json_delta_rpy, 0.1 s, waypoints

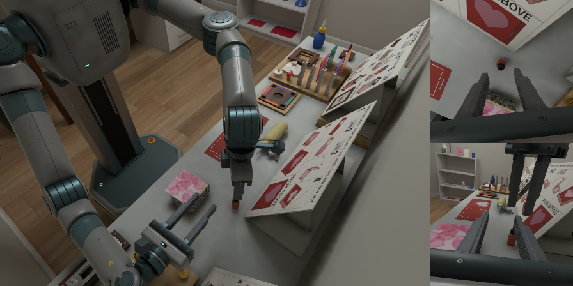R 687 -171 124, -1 100 -9, 100 1 0, 48. L 733 -76 125, 0 0 -100, 62 -78 0, 48. Base. Camera 912 -397 778, -39 49 -78, 80 60 -2

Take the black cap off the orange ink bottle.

{"right": {"position": {"x": -0.2, "y": -0.8, "z": 0.5}}, "left": {"position": {"x": 0.7, "y": 0.0, "z": 0.6}, "rotation": {"roll": 0.0, "pitch": -0.2, "yaw": 0.0}}, "base": {"forward": -0.6, "left": -0.6, "turn_left": 0.0}}
